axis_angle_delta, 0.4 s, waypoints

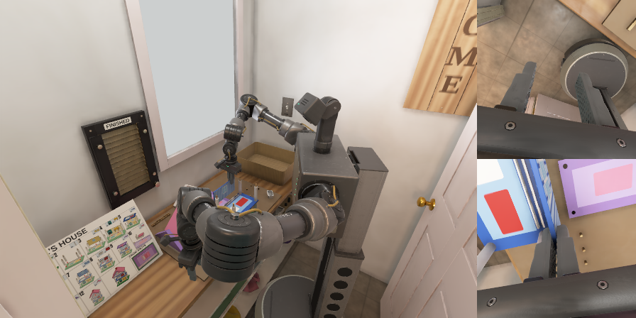R 452 -192 217, 1 0 -100, 90 -44 1, 4. L 448 369 242, 0 -1 -100, -11 -99 1, 46. Base. Camera 217 827 924, 16 -86 -48, -98 -18 -1

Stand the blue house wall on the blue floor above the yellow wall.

right position: -1.1 0.6 -0.5; rotation: 0.24 0.94 -0.23 0.7; gripper: 0.0
left position: 0.0 0.0 0.0
base: 0.0 0.0 0.0
